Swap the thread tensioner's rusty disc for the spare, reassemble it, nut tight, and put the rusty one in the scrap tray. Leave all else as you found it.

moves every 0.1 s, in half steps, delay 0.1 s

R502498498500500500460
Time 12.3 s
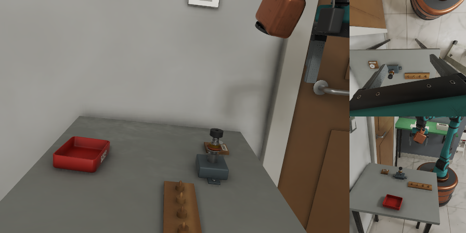C516 R570519383500600500523500403110

R494502504500508500460
R479508513500522500464
R457518526500534500500
R437526538500538500500
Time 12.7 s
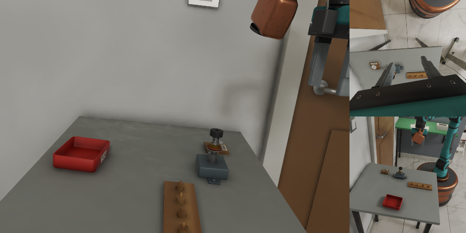C516 R567521385500600500512500401066

R420534547500538500500
R412540551502538500500
R410542553502538500500
R410542553502538502500
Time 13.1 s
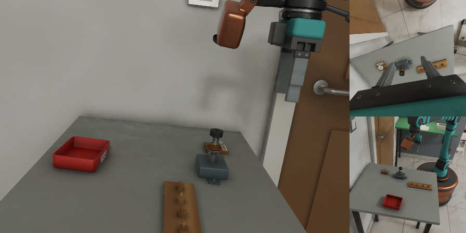C516 R551528394501600500487500401066

R412544553500538502500
R416546551500538502500
R426544543500538500500
R441540536502538500500
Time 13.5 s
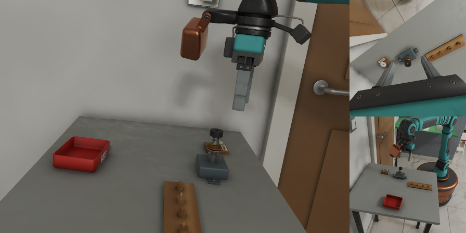C516 R537536403500600500466500406066

R459534522502536500500
R477530513500536500500
R492518504500528502500
R500508502500516502500
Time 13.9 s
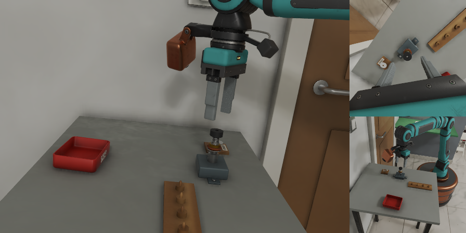C516 R529543407500600500445500416066

hold
hold
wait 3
R504494496
hold
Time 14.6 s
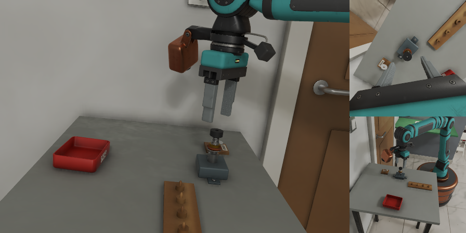C516 R529544408500600500442500419066

hold
R504496498
hold
hold
R504512498500514500476
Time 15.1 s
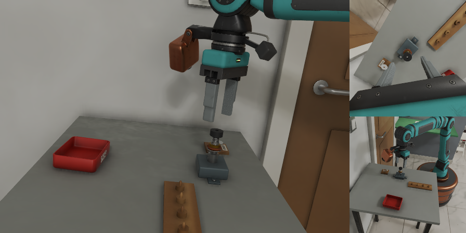C516 R529543407500600500442500419066

R506526496500526500500
R506536496500536500500
R506532496502536500500
R504526498502536500500
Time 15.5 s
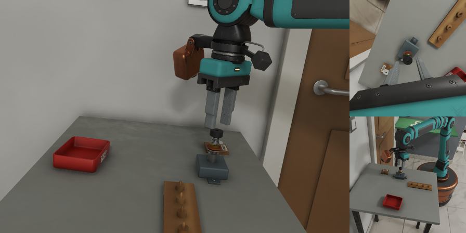C516 R530549407500600500427500431042

R504520498500534500500
R502512498500524500500
hold
R502498498
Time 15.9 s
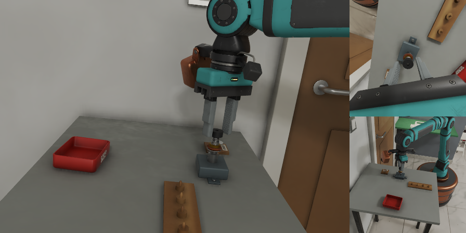C516 R530552407500600500417500444042

R504496500500500500460
R504496500500500500460
R502496498500500500461
hold
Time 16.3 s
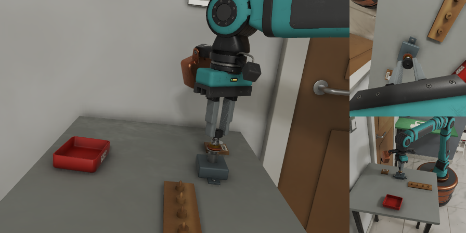C516 R530552407500600500417500444025

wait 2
R504496500500454500500
R504496500500408500500
R504496500500374500500
R502496498500370500500
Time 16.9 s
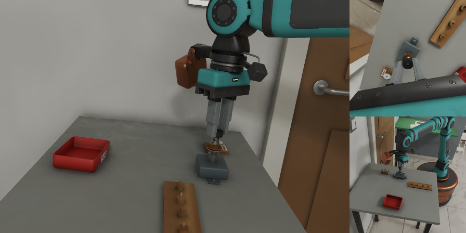C516 R530552407500600500433500426025

R502496498500370500500
R502496498500370500500
R502496498500372500500
R502496498498372500500
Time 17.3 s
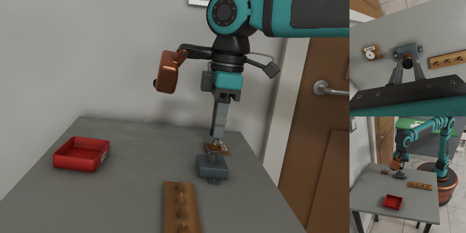C516 R530552407500600500520500402025

R502496498498372500500
R504496498498370500500
R504496498498370500500
R504496498498372500500
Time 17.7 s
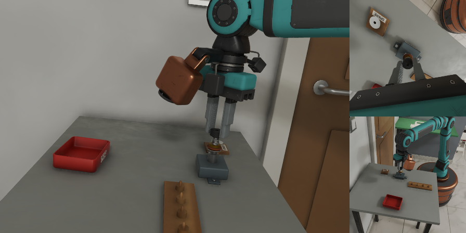C516 R530552407500600500580501440025

R504496498498372498500
R504496498500372498500
R504496498500370498500
R504496498500378498500
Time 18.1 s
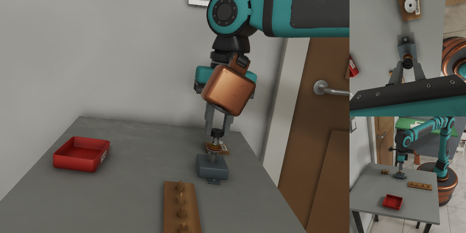C516 R530552407499600500598501517025

R504496498500418498500
R504496498500462498500
hold
hold
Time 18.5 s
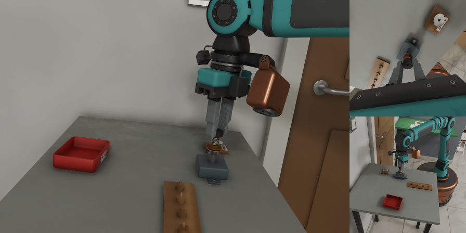C516 R530552407500600500573500568025

hold
R504496498500500500510
R504496498500500500508
hold
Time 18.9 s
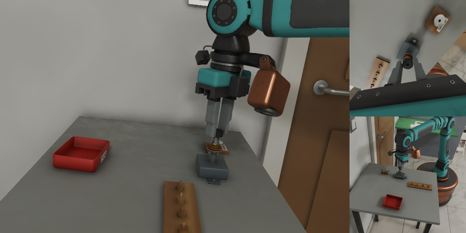C516 R530552407500600500573500569035

R502498498
R502498498500526498500
R502498498500570500500
R502500498500610500500
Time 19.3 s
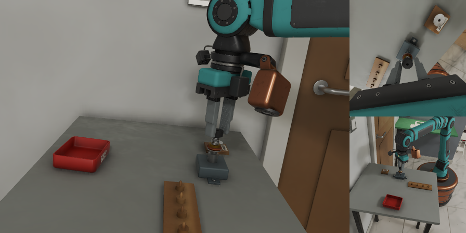C516 R530552407500600500575500566033

R502498498500628500500
R502498500500630500500
R502496500500630500500
R502498500502630500500
